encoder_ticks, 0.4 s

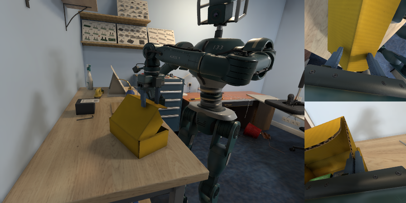R joints 22 45 -70 118 -53 -70 99, 474 -175 992, 100 -4 -7, -5 -100 -5, 3. L joints 83 10 -80 85 84 -98 -15, 459 -15 1075, -2 -1 -100, -100 -4 2, 64. Torso joints 500. Base. Camera 839 460 1267, -61 -74 -29, -78 62 5
2294,2558,1255,3387,1448,1256,3173,3,2995,2166,1142,3010,2998,932,1881,64,500,0,0,2048

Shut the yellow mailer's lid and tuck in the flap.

2294,2557,1256,3388,1449,1254,3172,3,2975,2159,1125,2974,2972,956,1857,58,500,0,0,2048
